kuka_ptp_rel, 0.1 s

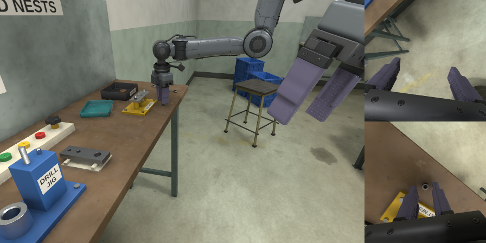R joints 0 1 46 88 -25 -89 -26, 328 -506 29, 0 0 -100, -8 100 0, 29. L joints 3 4 -22 123 35 -111 80, 426 129 250, 21 -22 -95, -98 -2 -22, 94. Torso joints 624. Camera 703 264 364, -47 -76 -46, -86 52 2

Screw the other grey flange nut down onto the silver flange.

R: PTP_REL {A1 -0.21, A2 0.24, A3 -0.37, A4 -0.75, A5 0.19, A6 0.81, A7 0.16}
